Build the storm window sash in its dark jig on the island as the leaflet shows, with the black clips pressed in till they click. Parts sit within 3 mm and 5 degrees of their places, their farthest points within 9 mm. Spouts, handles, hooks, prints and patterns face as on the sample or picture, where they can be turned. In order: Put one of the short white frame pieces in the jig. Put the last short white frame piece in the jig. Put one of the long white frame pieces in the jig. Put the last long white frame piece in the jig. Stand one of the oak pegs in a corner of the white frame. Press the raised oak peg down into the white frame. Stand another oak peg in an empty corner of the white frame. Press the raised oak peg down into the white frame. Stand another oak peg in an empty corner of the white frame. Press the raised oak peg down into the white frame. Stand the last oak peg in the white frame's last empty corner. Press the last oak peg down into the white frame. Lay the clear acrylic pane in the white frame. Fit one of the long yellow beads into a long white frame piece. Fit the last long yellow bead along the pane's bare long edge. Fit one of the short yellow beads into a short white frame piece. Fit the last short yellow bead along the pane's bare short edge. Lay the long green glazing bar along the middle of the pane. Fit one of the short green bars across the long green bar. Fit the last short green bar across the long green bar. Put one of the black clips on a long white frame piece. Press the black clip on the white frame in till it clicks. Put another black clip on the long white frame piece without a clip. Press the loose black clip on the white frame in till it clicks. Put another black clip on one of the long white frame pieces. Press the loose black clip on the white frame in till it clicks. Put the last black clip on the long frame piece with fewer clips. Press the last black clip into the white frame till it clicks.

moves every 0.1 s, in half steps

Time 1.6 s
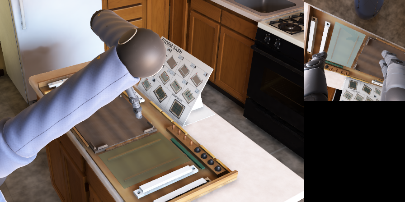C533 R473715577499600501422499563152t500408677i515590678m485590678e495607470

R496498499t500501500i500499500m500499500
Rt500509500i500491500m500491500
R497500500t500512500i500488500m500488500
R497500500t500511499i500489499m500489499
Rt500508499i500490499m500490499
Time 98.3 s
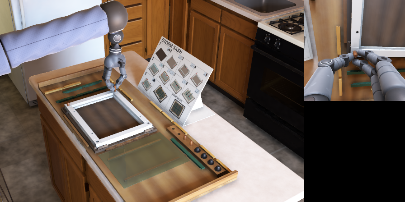C533 R456766698494599492415491449002t500487676i515517679m485505675e465638605

Rt500493501i500505500m500510502
Ri500502500m500511503
R497496500m500509503
Rt500498500i500499499m500506501
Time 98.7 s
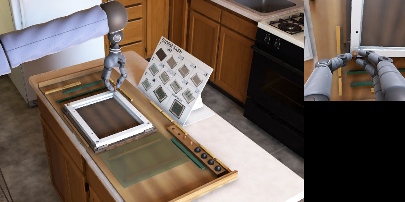C533 R456766698494599492415491449015t500481677i515520679m485516677e465637605

R497496500m500503501
R497486500
R496476499
R492466494505500494500m500501500
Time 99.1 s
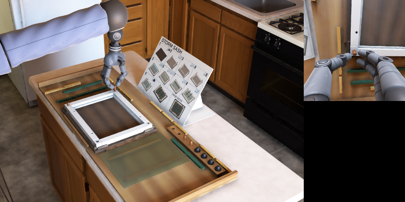C533 R456763698495600492415492449016t500480676i515519678m485518678e465636604

R487464488509500487500
R480478480515500479500e517474463
R475492477521498475500e519476457
R477500478521498475500
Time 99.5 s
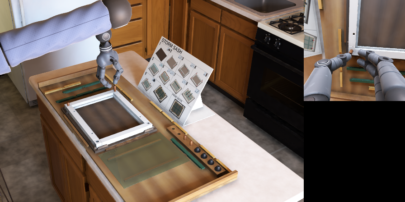C533 R452759694511599505415512448017t500480676i515519678m485519678e469629595

R480506483517500480500
R486512492510500490500
R494520498
R497524500
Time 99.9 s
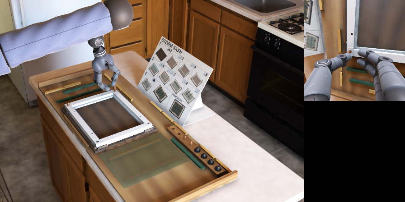C533 R451761693518598512417522449016t500481676i515519678m485519678e470629592

R497530498t500499501
R497534498
R498534499t500497502
R500532500
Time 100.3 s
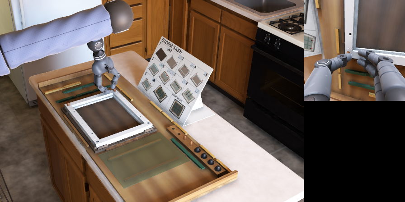C533 R451765693519597513417523450014t500482675i515519678m485519678e471633593

R498530499t500496503
R498532499t500495503
Rt500494504
hold
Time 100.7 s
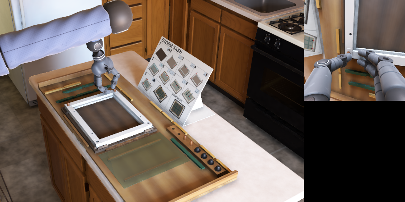C533 R451765693520597513417524450014t500482674i515519678m485519678e471633593

Rt500493505
hold
R497528498
R497520498t500492505
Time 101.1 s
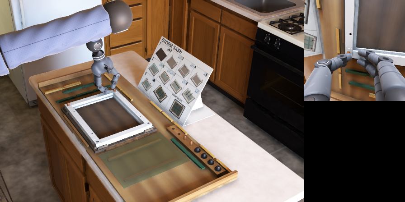C533 R451765693520597513417524450015t500482675i515519678m485519678e470633593

R501508496t500490505i500501500m500501500
R513488485
R528472471495500506500t500491504e514480463
R548474448495500506500t500500499e523478442
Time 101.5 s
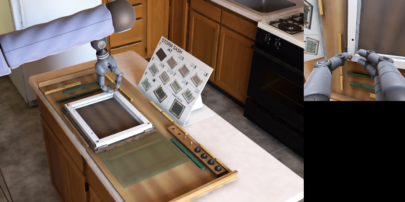C533 R454763690518598512416521449025t500472680i515520678m485520678e472630589

R562486429496500505500t500505497
R571496423496500505500t500506497
R573500424496500505500
R573502427496500505500e524504423
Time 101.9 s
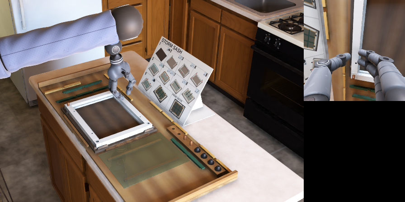C533 R470762673514599509416517449020t500478677i515520678m485520678e479629571

R573502427496500505500e520500425
R573500427496500505500e517500426
R572500426496500505500e515504429
R573500424e512506432
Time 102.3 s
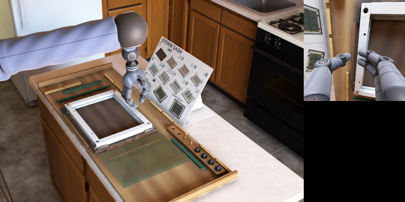C533 R489762655510599507415512448019t500478677i515520678m485520678e483628554

R574500426498500503500e510506435
R573500427496500505500e507506443
R573500427496500505500e505506449
R573500427
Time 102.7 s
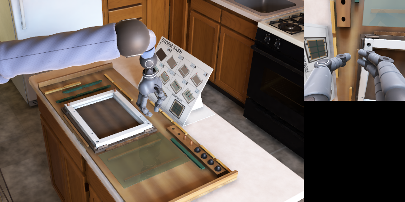C533 R507763638506600505415508448019t500478677i515520678m485520678e485628539

R572500426498500503500
R573500424495500504500
R573500427495502504500e501506468
R573500427498502503500e503520462
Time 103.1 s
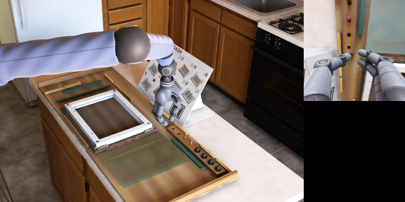C533 R524764621503600503415504448019t500478677i515520678m485520678e485629528

R570500428498500503500e504534461
R562500432498500503500e503528472
R553498447497500500500
R536496464497500500500
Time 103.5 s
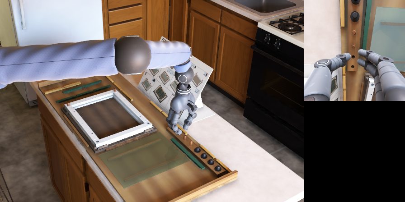C533 R538764607500600502414501448019t500478677i515520678m485520678e485633520

R517496480
R506496492
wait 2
R497498500
hold
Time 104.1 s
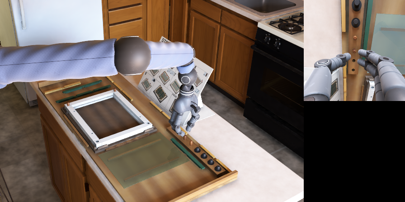C533 R540764605500600501415501448019t500478677i515520678m485520678e485633520

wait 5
R496496502
hold
hold
hold
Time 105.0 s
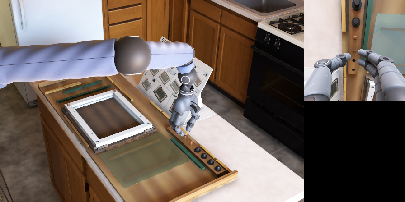C533 R540764606500600501415501448019t500478677i515520678m485520678e485633520

R497502500
R497510500
R497520500
R497526500
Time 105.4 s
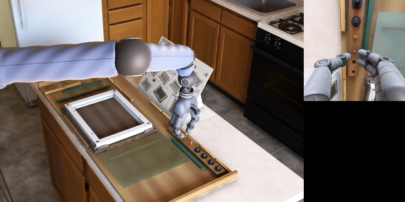C533 R540768606500600501415501448019t500478677i515520678m485520678e486635520

R496522499
R494512501
R494504501
hold
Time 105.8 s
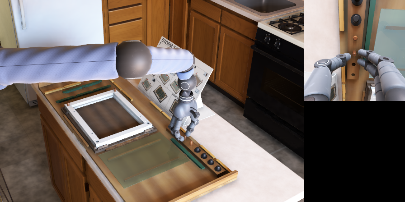C533 R540771606500600501415501448019t500478677i515520678m485520678e486637521

R497496500t500505499i500497500m500496500
Rt500506499i500496500m500495500
Rt500506500i500496500m500495500
Rt500505500i500496500m500495500
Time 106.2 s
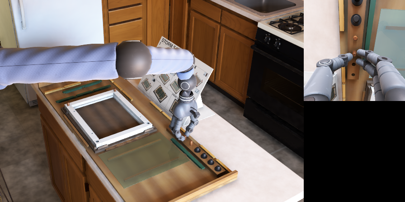C533 R540771606500600501415501448009t500484677i515516678m485515678e486637521

Rt500504500i500496500m500495500
Rt500505500i500496500m500495500
Rt500499500i500501500m500495500
Rt500499500i500501500m500495500
